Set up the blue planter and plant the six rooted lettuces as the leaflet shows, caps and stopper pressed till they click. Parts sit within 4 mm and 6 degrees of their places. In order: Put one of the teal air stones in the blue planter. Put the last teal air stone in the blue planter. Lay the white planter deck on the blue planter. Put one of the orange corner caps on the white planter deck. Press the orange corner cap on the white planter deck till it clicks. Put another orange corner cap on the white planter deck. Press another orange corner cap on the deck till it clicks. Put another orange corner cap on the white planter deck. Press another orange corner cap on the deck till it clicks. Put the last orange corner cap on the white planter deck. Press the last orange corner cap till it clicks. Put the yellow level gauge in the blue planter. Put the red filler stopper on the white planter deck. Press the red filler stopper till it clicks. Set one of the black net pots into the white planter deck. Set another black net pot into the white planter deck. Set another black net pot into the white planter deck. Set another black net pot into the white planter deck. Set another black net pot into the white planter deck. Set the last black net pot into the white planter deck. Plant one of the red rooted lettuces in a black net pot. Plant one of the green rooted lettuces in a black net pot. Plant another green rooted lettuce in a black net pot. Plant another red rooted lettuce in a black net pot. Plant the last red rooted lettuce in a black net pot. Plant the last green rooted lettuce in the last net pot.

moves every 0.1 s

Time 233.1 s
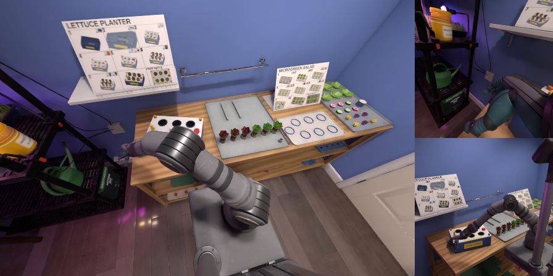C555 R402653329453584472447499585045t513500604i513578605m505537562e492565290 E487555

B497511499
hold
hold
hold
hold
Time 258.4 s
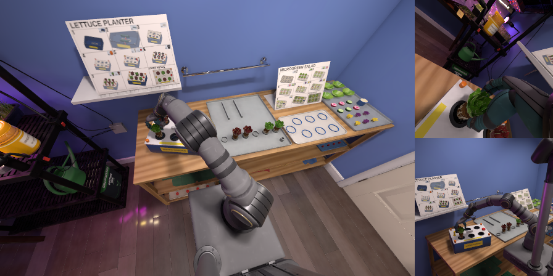C555 R436644370499600502402499518051t512507605i520570605m505570605e499568305 E487555

R501519500
R501524500e500508509
R501523501
R501519500t500508500i500497500m500495499
R501511500t500503500i500499500m500498500
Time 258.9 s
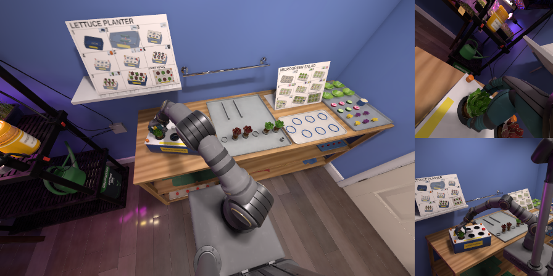C555 R436654370500600502402499518051t512506605i520570605m505570605e498571308 E487555

Rt500499500i500501500m500501500
Rt500499500m500501500
Rt500498500i500502500m500502500
Rt500498500i500503500m500502500
Rt500494500i500507500m500507500
Rt500494500i500508500m500508500
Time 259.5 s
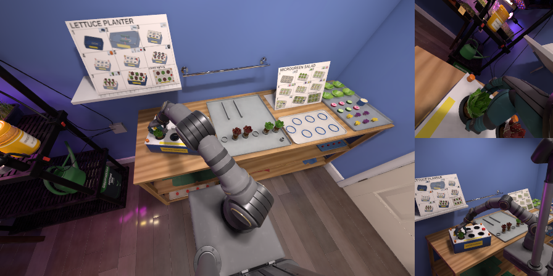C555 R436655370499600502402499518062t512501605i520576605m505576605e498571309 E487555

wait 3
Rm500501500
hold
hold
R501485501
R504471501t500497500i500503500m500503500
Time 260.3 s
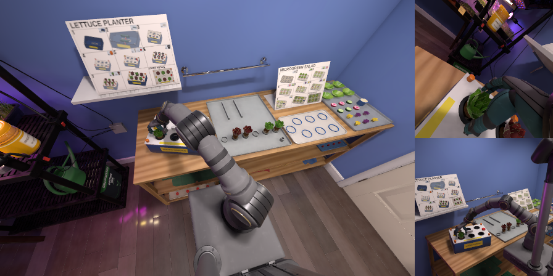C555 R436653370500600502402499518070t512498605i520580605m506581605e498571308 E487555

R520469503500504500500
R540479506500509500500
R556491509499512500500i500501500
R561498510499513500500
R563502510499513500500
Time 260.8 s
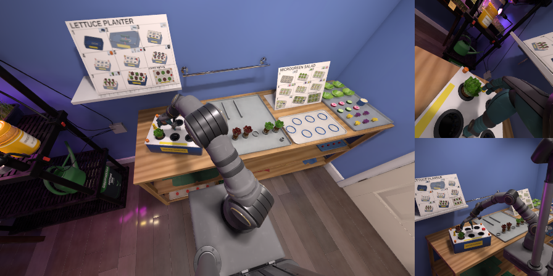C555 R453645373499600501405499531076t512495605i520584605m506583605e506561304 E487555

R562503510500513500500
R563503510500513500500
R563503510500513499500
R562502510499513499500
R562502510499514499500
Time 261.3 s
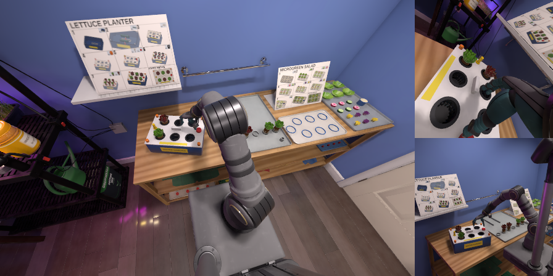C555 R482646378500600502413499550076t512495605i520584605m506583605e516555303 E487555

R562503510499514500500
R562503510500514500500
R562503510500513500500
R562503510500513500500
R562503510499513500500
